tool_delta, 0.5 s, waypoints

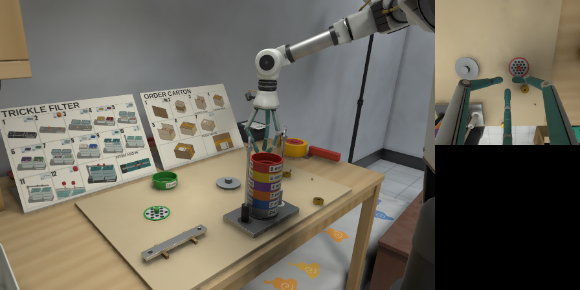R 163 371 1011, 0 100 -1, 98 0 18, 25, tips 0 -19 199, 16 10 199, -16 10 199. Base. Camera 1301, 1 33 94, 100 -2 0

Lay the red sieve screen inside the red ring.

R537524544500501498501t500500500i500500500m500500500 B500500500
